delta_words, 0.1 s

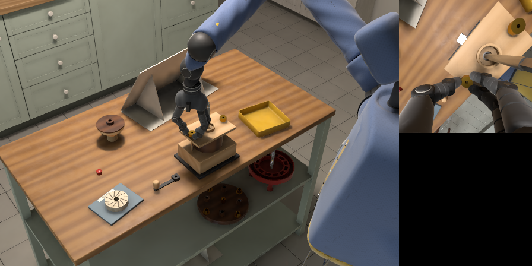R -14 1103 1318, 0 100 0, 97 1 -25, 15, tips 0 -20 176, 15 18 177, -15 18 178. Camera 2122, 1 64 76, 100 -1 0

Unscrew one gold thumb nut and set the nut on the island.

R up 1 near 2 ccw 24 close 15t500503499i500499500m500499500
